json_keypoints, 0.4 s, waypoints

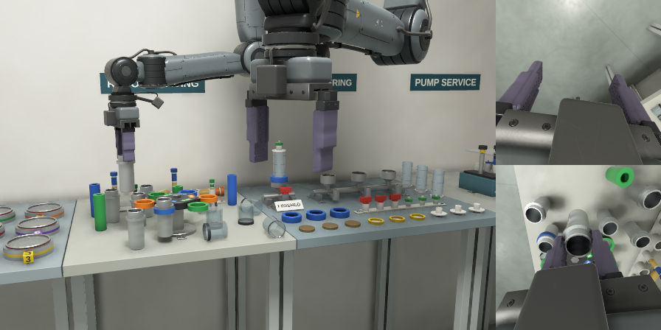R 346 -359 215, 0 0 -100, -23 -97 0, 37. L 505 294 301, 0 0 -100, 0 -100 0, 94. Base. Camera 957 655 394, -71 -68 -18, -69 72 0
{"right": {"points": [346.2, -358.9, 334.9, 353.2, -331.2, 214.9, 339.8, -386.6, 214.8]}, "left": {"points": [504.6, 294.5, 420.7, 504.6, 237.5, 300.7, 504.5, 351.5, 300.7]}, "base": [0.0, 0.0, 0.000]}

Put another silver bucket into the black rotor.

{"right": {"points": [312.5, -342.4, 321.8, 320.2, -317.9, 201.9, 303.9, -366.3, 201.8]}, "left": {"points": [504.8, 294.3, 420.8, 504.9, 237.4, 300.8, 504.8, 351.4, 300.9]}}
